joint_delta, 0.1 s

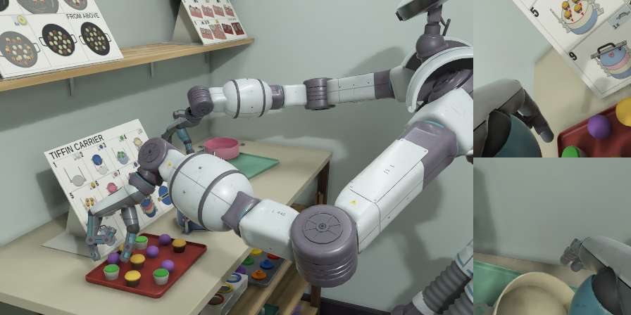R joints 96 40 -73 74 39 -78 74, 937 -340 71, 1 0 -100, 78 -62 0, 119, tips 21 -37 138, 30 152 138, 6 152 139. L joints 72 49 -44 94 26 -83 33, 821 434 64, -6 34 -94, -98 -18 0, 28, tips 21 -25 153, 22 -91 154, 9 -55 93. Torso joints 459. Base. Camera 280 1416 635, 23 -93 -29, -97 -24 1

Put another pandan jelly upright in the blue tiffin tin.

Rt500500500i500500500m500500500 L494500499497497507502501t500500500i500500500m500500500 B500500500
